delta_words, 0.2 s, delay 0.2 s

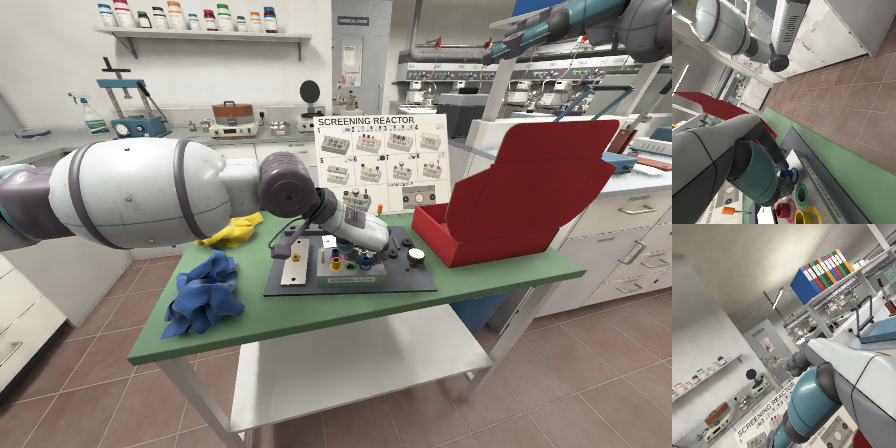R 267 -49 444, -71 26 66, 61 -24 75, 119, tips 21 -14 152, 30 130 154, 6 130 155. L 65 333 381, 14 90 41, -99 9 14, 2, tips 22 -43 153, 24 -75 155, 9 -56 78. Camera 404, 0 54 84, 100 0 0

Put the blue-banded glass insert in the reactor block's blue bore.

R right 0 L down 2 open 2t500501500i500499500m500500500
